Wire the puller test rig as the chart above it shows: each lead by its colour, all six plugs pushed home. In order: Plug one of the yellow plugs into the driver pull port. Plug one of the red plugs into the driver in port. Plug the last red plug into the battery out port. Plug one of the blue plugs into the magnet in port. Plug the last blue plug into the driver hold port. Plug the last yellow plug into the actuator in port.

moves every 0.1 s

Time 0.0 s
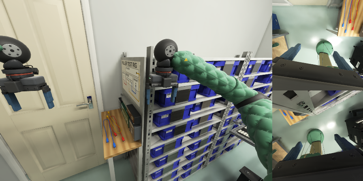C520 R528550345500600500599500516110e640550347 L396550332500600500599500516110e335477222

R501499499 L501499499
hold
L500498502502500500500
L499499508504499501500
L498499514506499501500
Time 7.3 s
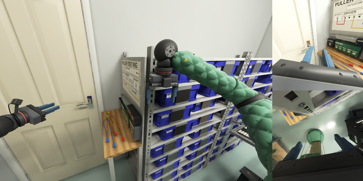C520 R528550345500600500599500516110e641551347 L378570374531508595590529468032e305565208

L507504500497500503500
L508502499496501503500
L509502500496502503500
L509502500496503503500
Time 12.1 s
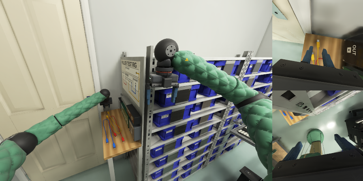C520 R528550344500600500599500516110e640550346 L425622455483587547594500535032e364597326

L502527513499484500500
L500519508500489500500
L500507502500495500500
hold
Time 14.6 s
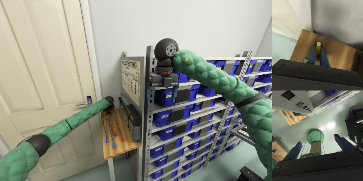C520 R528550344500600500599500516110e640550346 L424642462476587543587500549014e373604329

hold
L499485498
L500472498500501500500
L505464495500507499500e499485505
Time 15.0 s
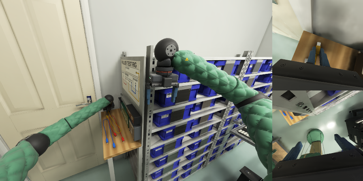C520 R528550344500600500599500516110e640550346 L424637462476587543587500549014e372602329

L511467490500514500500
L514476485500521500500
L518489483500524499500
L518496483500526499500
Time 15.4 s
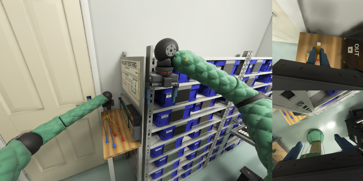C520 R528550344500600500599500516110e640550346 L430627457488587548597500523014e366599327

L520497482500527500500
L519497480500526500500e490502492
L520497478500526499500
L517497476500526499500
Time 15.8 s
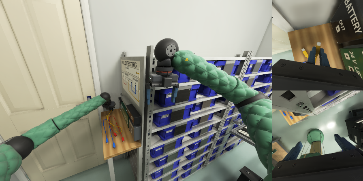C520 R528550344500600500599500516110e640550346 L439626449507587549599500485014e359599322

L517499475500527499500
L517499475500526499500
L517498474500526500500
L517498474500526500500
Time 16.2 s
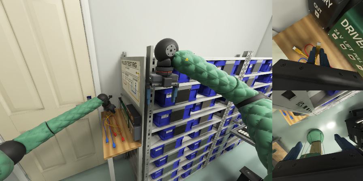C520 R528550344500600500599500516110e640550346 L447626438526587543585500448014e355601317

L516499474499526500500
L516499473499526499500e500503499
L518499473500526499500e501502500
L521499477500523500500
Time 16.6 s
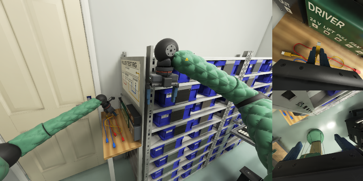C520 R528550344500600500599500516110e640550346 L454626428540586530560500420014e352602315

L525499481500521500500
L526498488500516500500
L525498492500511500500
L515498495500506500500
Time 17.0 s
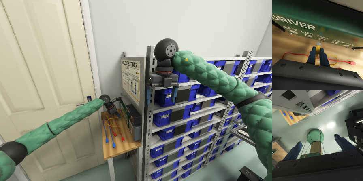C520 R528550344500600500599500516110e640550346 L463626423546587520540500408014e357603318

hold
L499498499
hold
L500499499
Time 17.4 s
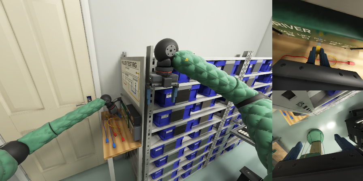C520 R528550344500600500599500516110e640550346 L466626422547587518537500407014e358603319

L502499499
L504500500
L504499501
L504499501
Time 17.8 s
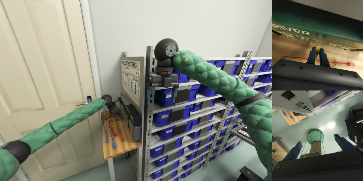C520 R528550344500600500599500516110e640550346 L467627422547587518537500407014e359603320

L505499501
L506500501
L506500502
L506500502
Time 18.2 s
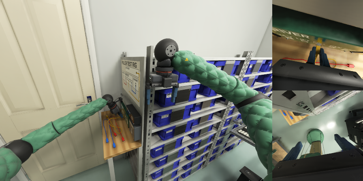C520 R528550344500600500599500516110e640550346 L469626423546587518537500407014e360603321

L508500502
L509500502
L509500502
L510500503
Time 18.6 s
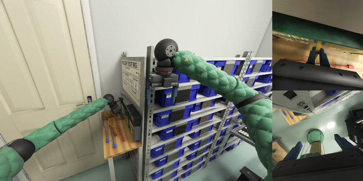C520 R528550345500600500599500516110e640550346 L470626424546587518537500407014e362603322

R501499499 L500499499500500500500
L500499499501500499500
hold
L502499499
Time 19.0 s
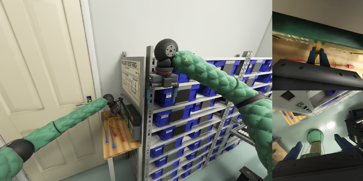C520 R528550345500600500599500516110e640550346 L469626423546587518537500407014e361603322

hold
hold
L501500498501500499500
L499500498
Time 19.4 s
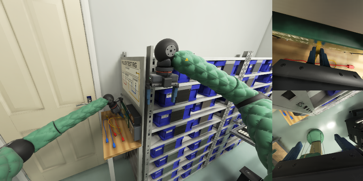C520 R528550344500600500599500516110e640550346 L470626423546587518537500407014e361603321

hold
hold
hold
L499500498500500500518
hold
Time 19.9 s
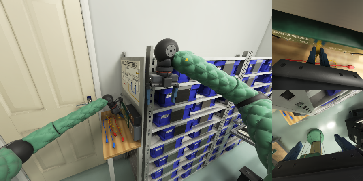C520 R528550344500600500599500516110e640550346 L469626423547586519537501407014e360604321

hold
hold
L498496498
L491488495
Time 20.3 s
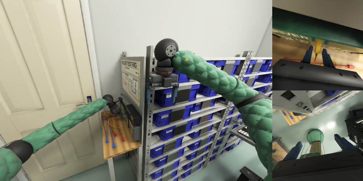C520 R528550344500600500599500516110e640550346 L469626423547586519537500407032e360604321

L485479491500502500500
L488479483500511500500
L494485476499520500500
L502492474499524500500
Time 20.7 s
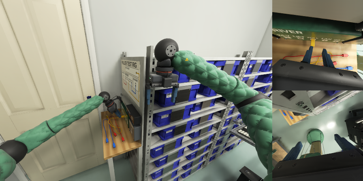C520 R528550344500600500599500516110e640550346 L465619416549587509519500402032e356601319

L506495473500527500500
L508498472500528500500
L507498471499527500500e508501506
L507498469499526500500e508499507
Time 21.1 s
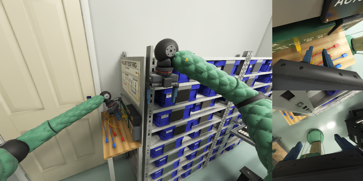C520 R528550344500600500599500516110e640550346 L468619406549587492484500401032e357601319

L507498468500527500500
L507498468500527500500
L507498467500527500500
L507499468500527500500
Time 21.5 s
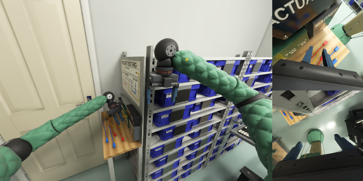C520 R528550344500600500599500516110e640550346 L472618391541587472443500418032e360601321

L507501468500527501500
L505511472500524501500
L503522477500520500500e509508503
L502527484500515500500
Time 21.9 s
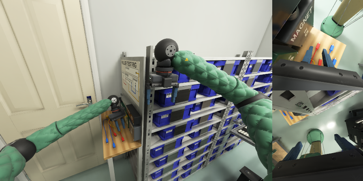C520 R528550344500600500599500516110e640550346 L474624381530587461421500439032e362603323

L501523490500510500500
L500515494
hold
L499499499500500500500
hold
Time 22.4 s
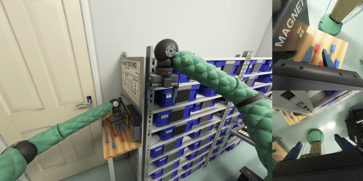C520 R528550344500600500599500516110e640550346 L474631378526587458416500446032e364606322

L500500499
L501507497500501500500
L501514495
L502519493500501500500
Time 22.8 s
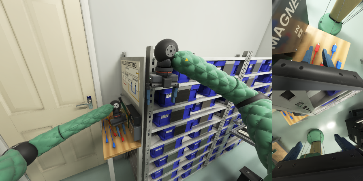C520 R528550344500600500599500516110e640550346 L475635378526587458415500447032e364608322

L502520493500501500500
L502516494501502500500
L501511496
L500506497
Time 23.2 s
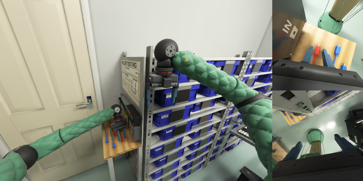C520 R528550344500600500599500516110e640550346 L476642376525587458414500449032e364612320

hold
hold
L500499499500500500468
hold
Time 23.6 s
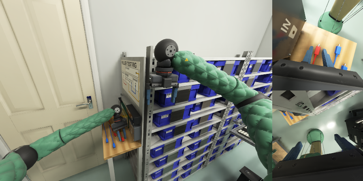C520 R528550344500600500599500516110e640550346 L476642376525587458414500449019e364612320

hold
hold
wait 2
L497486498
L495472499500499500500
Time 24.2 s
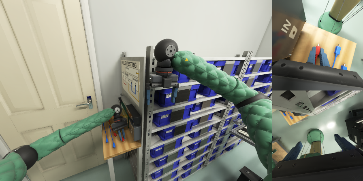C520 R528550344500600500599500516110e640550346 L476642375525587458414500449014e364611320

L493461506500494500500e497483506
L492458515500488500500e496481506
L491465525500481499500e497485504
L491476532500476499500e498491502
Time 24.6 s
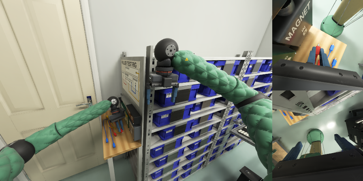C520 R528550344500600500599500516110e640550346 L473625382532587463424500436014e361604322

L490482537500474500500e499493502
L490485538500474500500e501494503
L488488539500474500500e500494502
L485493540501474500500
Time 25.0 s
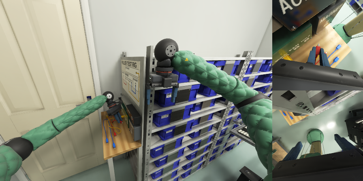C520 R528550344500600500599500516110e640550346 L468619398543587476453499412014e360600322

L483496541501474499500
L482498541501474499500
L481499542501474500500
L481499542500474500500
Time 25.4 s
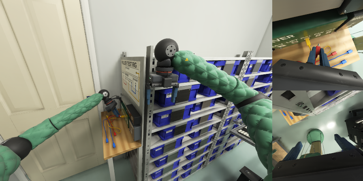C520 R528550344500600500599500516110e640550346 L461618417550587495490500401014e359599321

L482499542500474500500e506495506
L483501541501475500500
L491508538501479500500
L500515536501483500500
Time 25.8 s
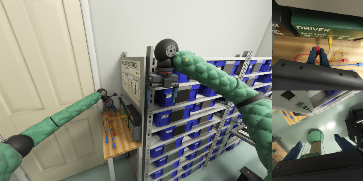C520 R528550344500600500599500516110e640550346 L455620435549586512525499403014e361598323

L506518529501488501500
L507515520501492501500
L505508509
hold
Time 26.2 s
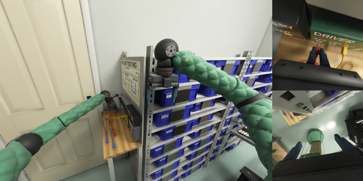C520 R528550344500600500599500516110e640550346 L457626444546587518537500407014e367600327

hold
L499499498
hold
hold
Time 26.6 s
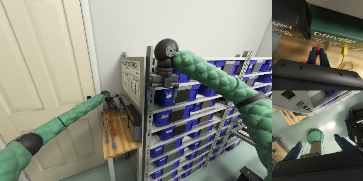C520 R528550344500600500599500516110e640550346 L457627444546587519537500407014e367600327

L501499499
L503499500
L504498501
L505498501
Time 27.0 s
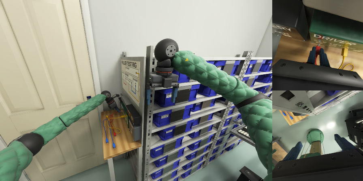C520 R528550344500600500599500516110e640550346 L458627444546587518537500407014e368600327

L505498501
L505499500
L505499501
L506499501500500499500
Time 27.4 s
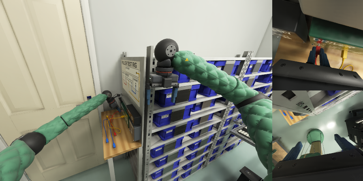C520 R528550344500600500599500516110e640550346 L460627445546587518537500407014e369600329

L507499502
L509499502
L509499502
L509499502e511500507
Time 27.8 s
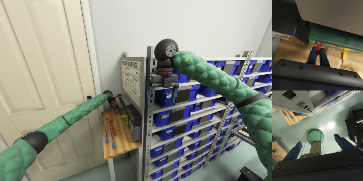C520 R528550344500600500599500516110e640550346 L462627446546587518537499407014e371599330

L511499503e512499508
L500499499501500500500e506505502
L500499499501500499500e505507501
hold
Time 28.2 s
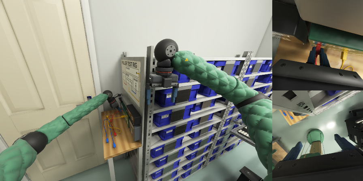C520 R528550345500600500599500516110e640550346 L461627446546587518537499407014e371600329

hold
hold
hold
L501499499
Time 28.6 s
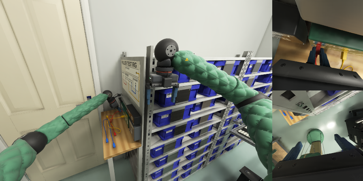C520 R528550344500600500599500516110e640550346 L461626446546587518537499407014e371599329

L499499498
hold
hold
hold
L499499498500500500518
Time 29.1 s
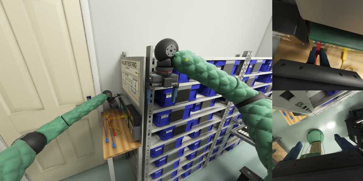C520 R528550344500600500599500516110e640550346 L461626446547587518537500407014e370600329

hold
hold
hold
L498497498
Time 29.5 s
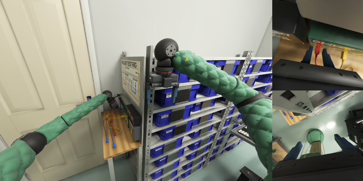C520 R528550344500600500599500516110e640550346 L461627445546587518537499407032e370600329

L492489496
L485480491500502500500
L485479481500509500500
L490484472500517500500
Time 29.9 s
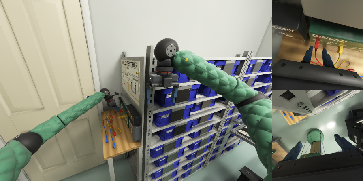C520 R528550344500600500599500516110e640550346 L456621441547587516532500405032e365598326

L496491467500523500500
L499495465500526500500
L502498464500526500500
L503498463500526500500e500502499
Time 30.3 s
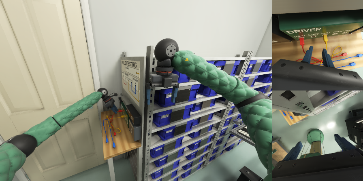C520 R528550344500600500599500516110e640550346 L456619428550587499497500400032e362599324

L502498461500526500500e499501499
L501498459499526500500e499502498
L501499456499526500500e499504498
L501499456500526500500e499504498
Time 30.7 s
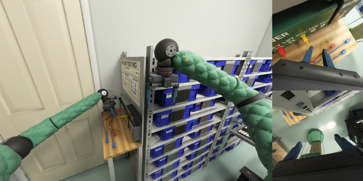C520 R528550344500600500599500516110e640550346 L457618411545587481461500408032e359599321

L501500457500526500500e500503499
L500503459499525500500
L500514464499523500500
L500524473500518500500
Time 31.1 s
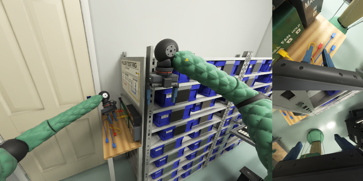C520 R528550344500600500599500516110e640550346 L457621394536587466431500428032e357601319

R499499499 L500526481500513500500e501505499
L499523488499509500500e499493502
L499512494500505500500e500493503
L499504497
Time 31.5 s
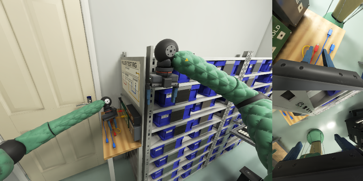C520 R528550344500600500599500516110e640550346 L457631389530587461421500439032e355600318

hold
hold
hold
hold
L500504499500505500500
